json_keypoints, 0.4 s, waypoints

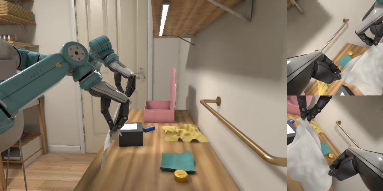R 597 -67 195, 0 0 -100, 98 21 0, 0, tips 16 36 124, 21 49 125, 4 44 124. L 598 113 250, 1 0 -100, -98 20 -1, 0, tips 15 -38 125, 22 -50 126, 4 -46 125. Base. Camera 706 -546 378, -6 98 -19, 100 6 0
{"right": {"points": [597.1, -67.2, 314.5, 587.3, -69.1, 194.5, 606.8, -64.8, 194.5], "thumb": [15.8, 36.3, 124.4], "index": [21.2, 49.0, 125.0], "middle": [4.5, 43.7, 123.8]}, "left": {"points": [596.8, 113.1, 369.9, 587.8, 115.3, 249.8, 607.4, 111.3, 249.9], "thumb": [15.0, -38.5, 124.7], "index": [21.6, -50.3, 125.6], "middle": [3.5, -45.9, 124.8]}, "base": [0.0, 0.0, 0.000]}

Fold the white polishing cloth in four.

{"right": {"points": [600.1, -67.8, 312.6, 589.8, -69.8, 192.6, 609.4, -65.5, 192.6], "thumb": [20.7, 76.8, 102.3], "index": [18.0, 23.1, 109.9], "middle": [5.4, 33.0, 116.1]}, "left": {"points": [599.9, 113.0, 368.6, 590.4, 115.2, 248.6, 610.0, 111.2, 248.7], "thumb": [20.7, -78.8, 101.8], "index": [18.3, -23.1, 110.6], "middle": [5.5, -33.4, 116.7]}, "base": [3.4, -0.1, 0.000]}
